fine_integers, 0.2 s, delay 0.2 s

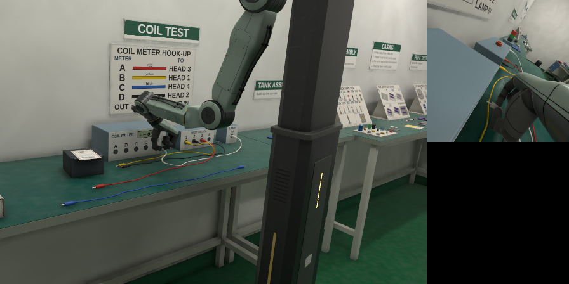R 575 -123 32, 11 -2 -99, -19 -98 0, 0, tips 24 43 128, 26 66 130, 8 54 76, -14 51 68. Base. Camera -566 1073 510, 57 -78 -25, -79 -60 8
57464,-12266,3152,31146,-3007,1779,0,2373,4266,12800,2577,6554,13042,839,5394,7622,-1427,5136,6752,0,0,0

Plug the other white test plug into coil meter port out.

58897,-12603,3369,31173,-2663,1888,0,2717,5830,12027,2821,5067,12162,841,5354,7644,-1430,5139,6744,-1,0,-1
